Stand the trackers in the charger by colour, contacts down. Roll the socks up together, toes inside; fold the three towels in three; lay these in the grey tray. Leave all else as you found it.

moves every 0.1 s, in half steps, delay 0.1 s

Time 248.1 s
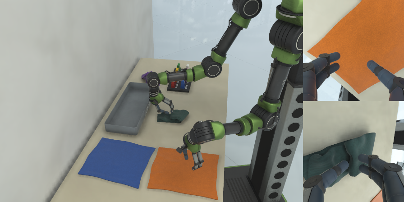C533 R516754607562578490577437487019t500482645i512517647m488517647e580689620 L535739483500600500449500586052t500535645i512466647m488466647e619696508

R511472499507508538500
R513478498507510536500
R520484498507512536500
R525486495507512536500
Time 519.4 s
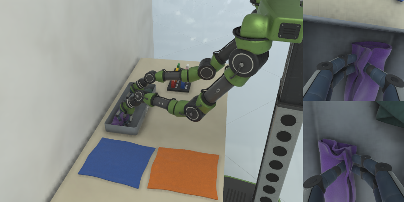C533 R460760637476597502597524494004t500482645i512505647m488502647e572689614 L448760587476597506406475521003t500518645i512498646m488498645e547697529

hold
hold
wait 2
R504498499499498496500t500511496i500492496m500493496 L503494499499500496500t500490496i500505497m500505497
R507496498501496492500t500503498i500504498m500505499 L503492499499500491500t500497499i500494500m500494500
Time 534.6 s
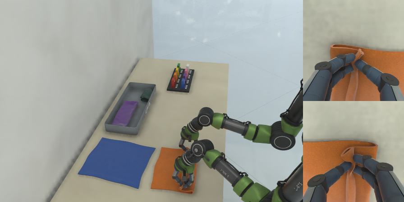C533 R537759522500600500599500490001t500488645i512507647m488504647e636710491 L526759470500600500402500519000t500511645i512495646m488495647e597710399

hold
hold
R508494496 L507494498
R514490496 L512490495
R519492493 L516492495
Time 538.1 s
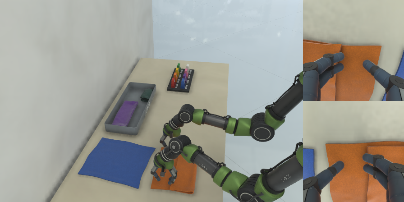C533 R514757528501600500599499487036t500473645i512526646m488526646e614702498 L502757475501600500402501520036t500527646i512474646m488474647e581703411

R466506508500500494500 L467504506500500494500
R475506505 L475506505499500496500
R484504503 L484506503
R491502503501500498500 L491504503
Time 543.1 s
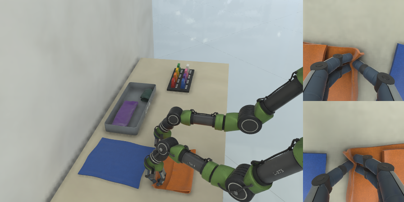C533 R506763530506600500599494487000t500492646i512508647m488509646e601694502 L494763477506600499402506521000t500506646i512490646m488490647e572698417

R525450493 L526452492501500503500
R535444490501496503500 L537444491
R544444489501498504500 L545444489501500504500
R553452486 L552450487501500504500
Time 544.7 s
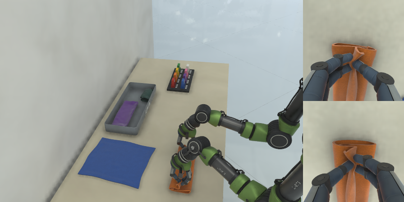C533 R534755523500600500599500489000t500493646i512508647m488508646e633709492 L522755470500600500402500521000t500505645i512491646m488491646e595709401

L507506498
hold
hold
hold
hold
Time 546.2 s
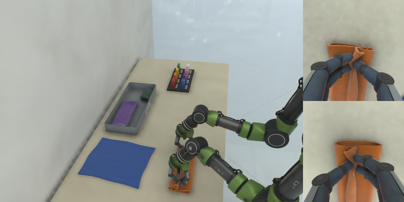C533 R531756524500600500599500489000t500493646i512508647m488508646e630709493 L520756471500600500402500521000t500505645i512491646m488491646e593709402

hold
Rt500514493m500491496 Lt500487493i500509496m500509496
Rt500506496i500495497m500497498 Lt500496496i500503498m500503498
Rt500491499i500509499m500509500 Lt500511500i500491500m500491500
Rt500481499i500518499m500517500 Lt500521500i500484500m500483500
Rt500479500i500519500m500518500 Lt500522501i500483501m500482501
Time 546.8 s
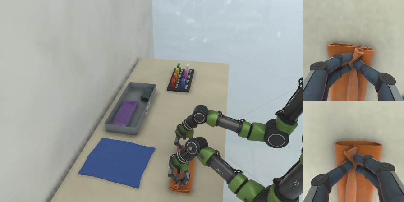C533 R531756524500600500599500489002t500491645i512509646m488510646e630709493 L520756471500600500402500521001t500508645i512489646m488489646e594709402

Rt500486500m500512500 Lt500514500m500489500
Rt500495500i500506500 Li500495500
Lt500501500m500499500
R503498499
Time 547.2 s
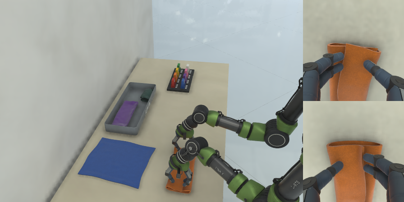C533 R531756524500600500599500489038t500472645i512527646m488526646e630709493 L520756471500600500402500521037t500528645i512474647m488474646e594709402

R505500497 L504500499
R508500496 L507502498
R514502494 L514504496
R523504493 L523504495
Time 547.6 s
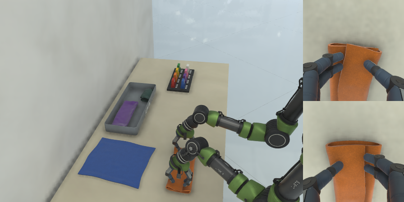C533 R532756524500600500599500489039t500472645i512527646m488527646e631709493 L521756471500600500402500521038t500528645i512473646m488473647e594709402

R532504491501500503500 L530504493501500503500
R535502490501500504500 L535504490501502504500
R535502488502500507500 L537502491501504509500
R533500488501500509500 L534500492503504511500
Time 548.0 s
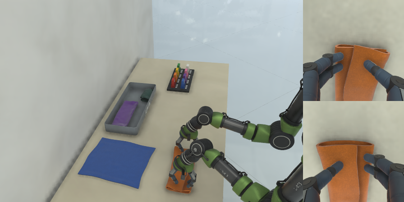C533 R536757522498600500599502489039t500472645i512527646m488527646e635710491 L525757470499600500402499522038t500528645i512473646m488473647e597710399

R533500488502500513500 L532500491503502511500
R529498488501500515500 L530498493504500514500
R525498489501502515500 L525498493504500514500
R520496492502502513500 L521496494504500514500
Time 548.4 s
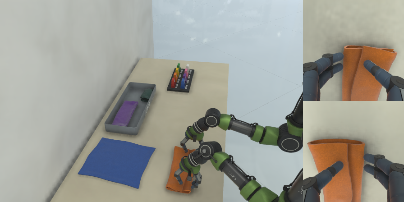C533 R541757520491600501599509489039t500472645i512527646m488527646e643711488 L530757468491600502403491522038t500528645i512473646m488473647e601711394

R514498494501502511500 L514498496503500511500
R510498495501502509500 L511498497501500509500
hold
hold
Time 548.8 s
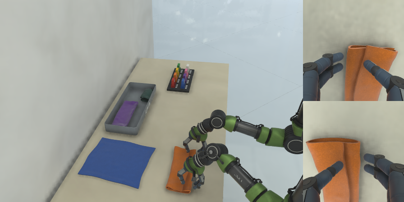C533 R543757520485599502598515488039t500472645i512527646m488527646e649712486 L532757468485599504404485522038t500528645i512473646m488473647e605712390

R503498499
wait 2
R498496499t500501500i500499500m500499500 L498496499501500498500t500498500i500501500m500502500
R491492501499500497500t500506499i500496500m500496500 L491492501499500496500t500494499i500504499m500505499
R479486506499500491500t500502500i500499500m500499500 L477486505498500493500t500498500i500502500m500502500
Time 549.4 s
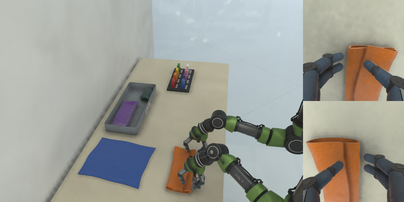C533 R543757520485599502598516488038t500472645i512527646m488527646e650712486 L532757468485599503404484522038t500528645i512473646m488473647e605712390

R463480509498500487500t500506498i500495499m500495499 L463482509498500487500t500501500i500500501m500499500
R447482514498500480500t500498500i500501500m500501500 L447482514495500482500i500499501
R434486516497500476500t500497501 L435486519495500477500i500499500
R427492518498500474500 L426492520493500475500
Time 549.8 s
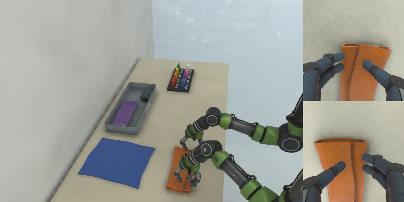C533 R539755521491600501599509488030t500477644i512524646m488524646e642711489 L527755469491600502403491522035t500526645i512474647m488475646e600711395

R426496520498500472500 L426496522494500473500
R434506516496500473500 L433506518494500473500
R445514514498500474500 L445514514495500475500
R466524508498500480500 L464526507497500482500
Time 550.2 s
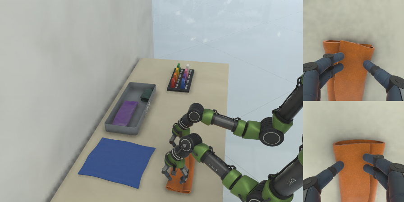C533 R527755524507600499599493488036t500473646i512526646m488526646e622706495 L515755473506600498403507522036t500527645i512474646m488474646e588707407

R482530503 L482532503497500489500
R496532501500500494500 L494532500
R501528498 L500528500499500497500
R500520500 L500520500501500498500
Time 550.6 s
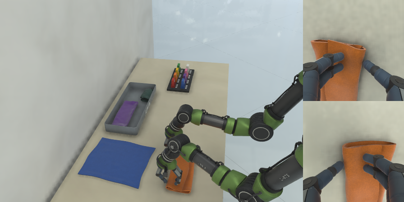C533 R522760525516599498598484488036t500473646i512526646m488526646e614702498 L511760474515599496404516522036t500527645i512474646m488474646e581703411

R500514500 L500514500
hold
hold
hold
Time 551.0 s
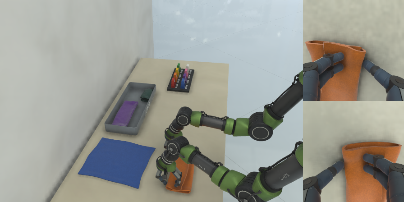C533 R522762525516599498598484488036t500473646i512526646m488526646e613702498 L511762474516599496404517522036t500527645i512474646m488474646e580703412

R503502499t500504500i500497501m500497501 L503502499t500496500i500504500m500504500
Rt500505500i500496500m500496500 Li500505500
Rt500505500i500495500m500495500 Lt500496500m500505500
R503502499t500505500i500495500m500495500 L503502499t500496500i500505500m500505500
R505502497t500505500i500495500m500495500 L505502497t500496500i500505500m500505500
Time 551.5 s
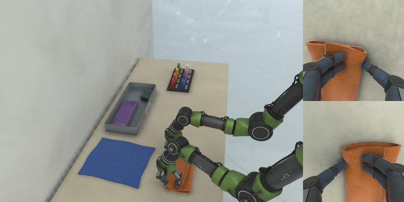C533 R522762525516599498598484488031t500477646i512525647m488524647e613702498 L511762474516599496404517522030t500523645i512476646m488476646e580703412

R507502498t500506500i500495500m500495500 L507502498t500496500i500505500m500505500
R509504499t500506500i500494500m500494500 L507502498t500496500i500505500m500505500
Rt500506500i500494500m500494500 L507504498t500496500i500505500m500505500
R507504498t500506500i500494500m500494500 L507504498t500495500i500505500m500505500
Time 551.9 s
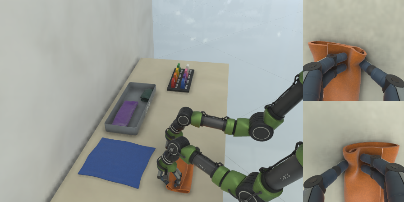C533 R523762525516599498598484488021t500483646i512520647m488520647e613702498 L511762474516599496404517522022t500519645i512480647m488480647e581703412

R507504498t500506500i500494500m500493500 L508504496t500495500i500505500m500506500
R507504498t500506499i500493499m500493499 L508504496t500495500i500506500m500506500
R509504499t500505499i500493499m500492499 L509506497t500494500i500506500m500506500
R509506499t500502499i500498499m500492499 Lt500499499i500507499m500507499
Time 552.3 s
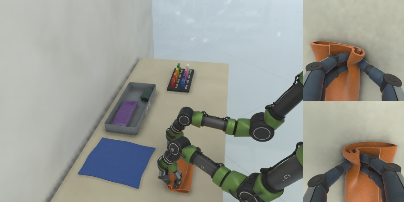C533 R524762525516599498598484488014t500486647i512518648m488517648e614702497 L512762474516599497404517522016t500516646i512483647m488483647e581704411

Rt500507497i500495498m500494498 Li500508499m500508499
Rt500512495i500491497m500491496 Lt500496499i500503499m500504499
Rt500516493i500488496m500488495 L505506497t500489497i500506497m500506497
Lt500485495i500509496m500510496
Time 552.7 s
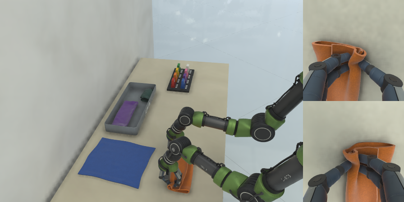C533 R524762525516599498598484488008t500489645i512515647m488513647e615703497 L513762474516599497404517522015t500518646i512486648m488486648e582704411

Lt500483493i500511495m500512495
hold
Li500509497
hold
hold
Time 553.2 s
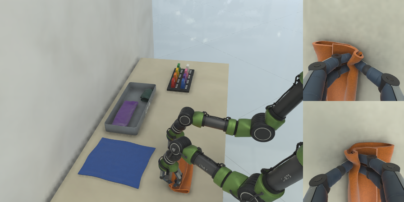C533 R524762525516599498598484488006t500490645i512514646m488513647e615703497 L513762474516599497404517522006t500510644i512488646m488487647e582704411

R503500499 L503502497
R503494499 L503496497499500502500
R503480499499500502500m500490496 L501480498
R503464499499498504500 L501464498501500504500
R501442498500498506500 L498442499501500504500t500490496
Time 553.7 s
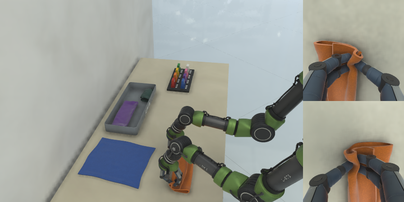C533 R524761525516599498598484488005t500491645i512513646m488512646e615703497 L513761474516599496404516522005t500510644i512488646m488488646e582704411

R498424499502496507500 L496424499502500507500
R494414498502496507500 L492414499501500509500
R490412499501496509500 L487412500501500509500
R483412501501498509500 L480414502501500509500
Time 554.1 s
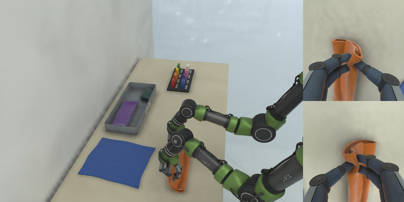C533 R524749525512599499599488490004t500491645i512513646m488512646e616703497 L512749474511599497403512522005t500510644i512488646m488488646e583704410

R477414501501498511500 L475416505501500509500
R474422502501498509500 L472422503501500509500
R472430502499496508500 L472428503503500509500
R472440502499498508500 L472438502501500509500
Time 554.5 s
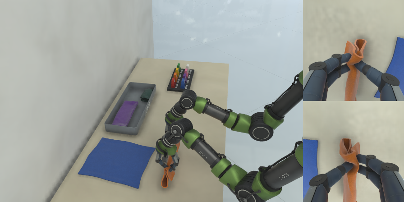C533 R520736526506600500599494491004t500491645i512512646m488512646e614702498 L508735475506600498403507523005t500510644i512488646m488488646e580703413

R474448502500498506500 L474448502502500507500
R479456501500498506500 L477458501500500506500
R480462502500498506500 L479464501501500504500
R485470501 L483472501501500504500
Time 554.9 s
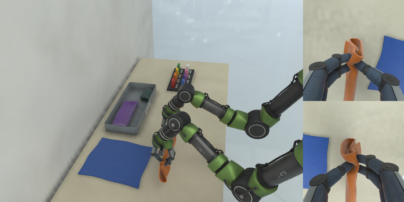C533 R516728526503600500600497492004t500491645i512512646m488511646e609700499 L503728475503600499403503523005t500511644i512488646m488488646e577701415

R487476502501500504500 L485476501
R489482501 L490484499501500503500
R494488498 L494488498501500503500
hold
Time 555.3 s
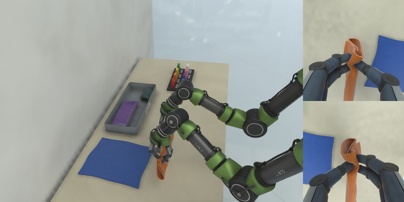C533 R513724527500600500600500493004t500491645i512512646m488511646e607699500 L500724476501600500403501523005t500511644i512488646m488488646e575700416

R501496498
hold
hold
hold
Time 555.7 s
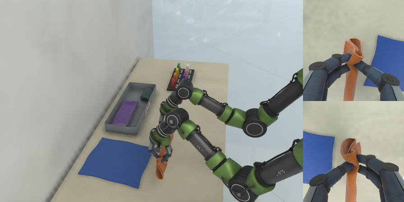C533 R512723526500600500600500493004t500491645i512512646m488511646e607698500 L500723476500600500403500523005t500511644i512488646m488488646e575700416

hold
hold
hold
hold
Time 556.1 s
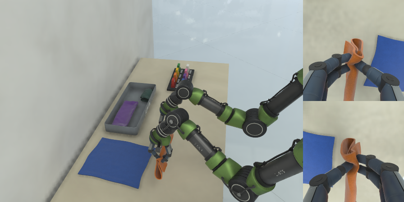C533 R512723526500600500600500493004t500491645i512512646m488511646e607698500 L500723476500600500403500523005t500511644i512488646m488488646e575700416

hold
hold
hold
hold
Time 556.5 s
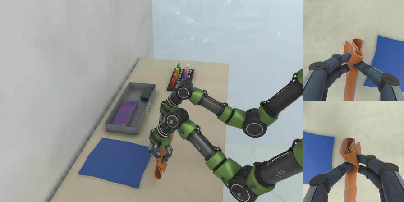C533 R512723526500600500600500493004t500491645i512512646m488511646e607698500 L500723476500600500403500523005t500511644i512488646m488488646e575700416

B504497500
B510491500
L499500502 B516484500
B522478500
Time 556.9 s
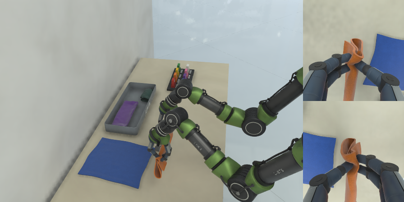C533 R511723529500600500600500493004t500491645i512512646m488511646e606698502 L499723478500600500403500523005t500511644i512488646m488488646e574700418

B529473500
B534468499
B538464499
B542461500
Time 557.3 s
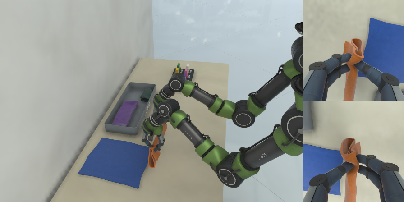C533 R504723547500600500600500492004t500491645i512512646m488511646e599698518 L491723496500600500403500523005t500511644i512488646m488488646e568699434

B546458500
B548455499
B550453499
B550453500
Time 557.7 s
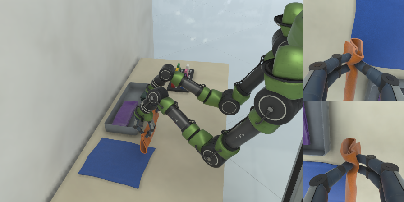C533 R493723572500600500600500492004t500491645i512512646m488511646e589698542 L481723522500600500403500523005t500511644i512488646m488488646e557699459

B550453500
B549453499
B548455499
B545458500
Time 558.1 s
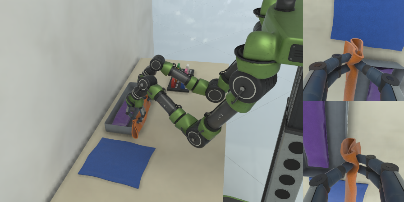C533 R482723601500600500600500492004t500491645i512512646m488511646e577698570 L469723550500600500403500523005t500511644i512488646m488488646e546700487

B541461500
B537465499
B533470499
B527475500
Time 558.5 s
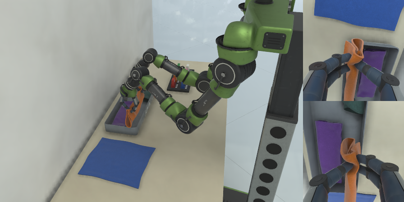C533 R472723623500600500600500492004t500491645i512512646m488511646e568698594 L460723573500600500403500523005t500511644i512488646m488488646e536700510

B521480500
B515486500
B509492500
hold
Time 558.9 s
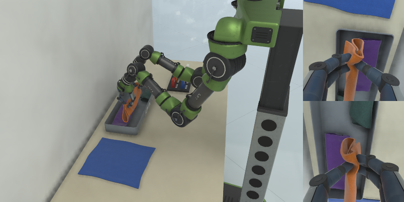C533 R468723634500600500600500492004t500491645i512512646m488511646e563698606 L455723583500600500403500523005t500511644i512488646m488488646e531700522

hold
hold
hold
hold
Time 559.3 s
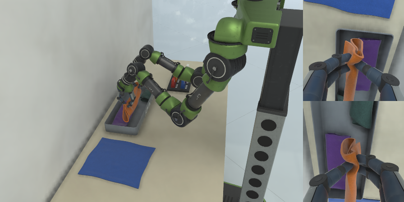C533 R468723633500600500600500492004t500491645i512512646m488511646e562698607 L455723583500600500403500523005t500511644i512488646m488488646e530700523

R499504502 L499504502
R502510501500502500500 L500510500
R500522500500506500500 L501522498
R500534500500508500500 L498534499
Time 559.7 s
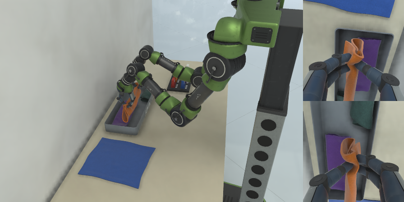C533 R468724634500600500600500492004t500491645i512512646m488511646e562698607 L455724583500600500403500523005t500511644i512488646m488488646e530700523

R496548501 L496548501
R493558502500506500500 L491558503
R486560504 L486560504
R479560506501502503500 L480560504
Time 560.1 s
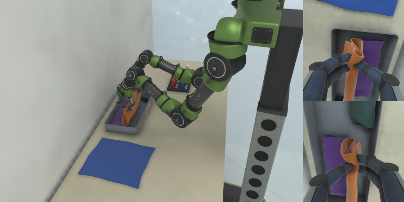C533 R467732634501600500599499488004t500491645i512512646m488511646e563699606 L454732584500600500403500523005t500511644i512488646m488488646e531700522

R472554508501500504500 L471554505501500504500
R464550507502500507500 L464550507502500507500
R459546510501500509500 L459546510503500509500
R457542509503500511500 L457544509503500509500
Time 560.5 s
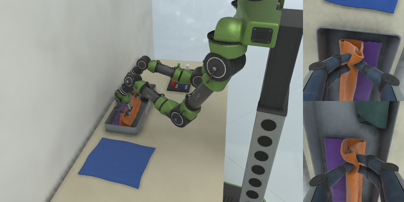C533 R461742636499600500599501487004t500491645i512512646m488511646e562698607 L449742585498600500403498523005t500511644i512488646m488488646e530700522

R456540511502500513500 L457540509505500512500
R459540510501500515500 L457538509504500514500
R462536509501500515500 L462536509503500516500
R466532508501500515500 L466532508503500516500
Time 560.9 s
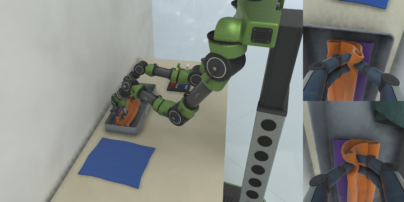C533 R454749638492600501599508488004t500491645i512512646m488511646e559696608 L441749587492600502403492523005t500511644i512488646m488488646e527698524

R475526507502500513500i500492497 L473526506504500514500
R482520505502500513500 L480520504503500511500
R487514502 L487514502501500509500
R491508501502500507500 L493508502
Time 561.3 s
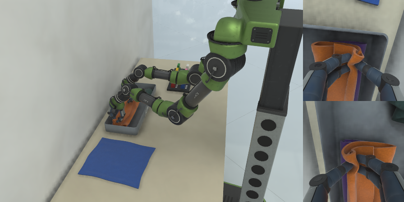C533 R449753639485599502598515488004t500491645i512512646m488511646e557695608 L436753588485599503404485523005t500511644i512489646m488488646e526697524

R496504501
L498500499501500503500
L501500498
hold
